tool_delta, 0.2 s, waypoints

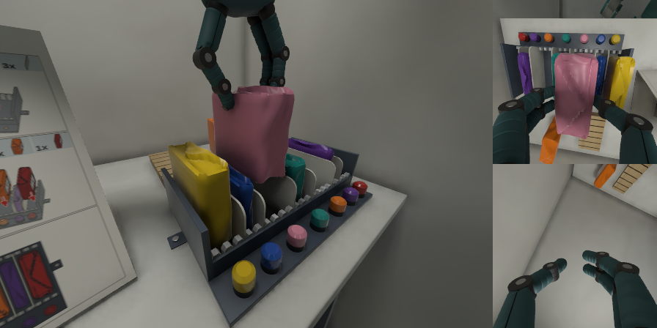R 94 -440 353, -52 50 69, -59 37 -72, 23, tips 0 -21 145, 12 19 146, -12 20 147. L 2 4 251, 10 99 9, -80 13 -59, 49, tips 0 33 145, 12 -33 146, -12 -33 146. Base. Head -5 24. Camera 204, 0 41 91, 100 0 0

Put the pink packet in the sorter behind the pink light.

R500500500500500500501t500500500i500500500m500500500 L500503519500500500485t500474492i500520495m500520495 B500500500
